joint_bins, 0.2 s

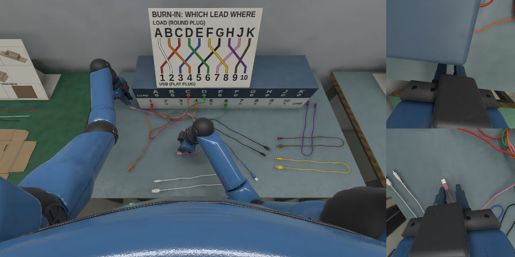R joints -31 0 109 15 -93 -41, 401 48 61, 9 36 -93, 97 -25 0, 26. L joints 15 40 53 10 -94 -109, 648 328 65, 4 -18 -98, -100 6 -5, 21. Torso joints 696. Base. Head 0 62. Camera 95 0 803, 47 0 -88, 0 -100 0

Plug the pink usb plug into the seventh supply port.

128 128 128 128 128 128 71 128 129 126 128 129 127 58 128 128 128 128 128 128
